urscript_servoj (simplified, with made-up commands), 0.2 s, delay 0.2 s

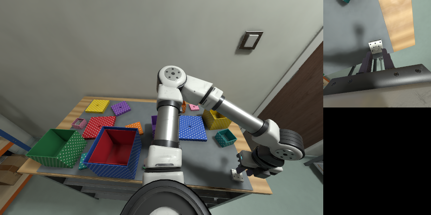R joints -6 108 94 129 78 76 -112, 436 -316 73, 0 0 -100, -16 -99 0, 28. Torso joints 611. Base. Camera 252 6 587, 72 6 -69, 8 -100 0
servoj([-0.1086, 1.8868, 1.6472, 2.2542, 1.3693, 1.3186, -1.9497])
rq_move(190)
set_torso([0.611])
set_base([0.000, 0.000, 0.0000])

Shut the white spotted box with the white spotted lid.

servoj([-0.1057, 1.8750, 1.6756, 2.2560, 1.3958, 1.3052, -1.9575])
set_base([0.000, 0.000, -0.0001])
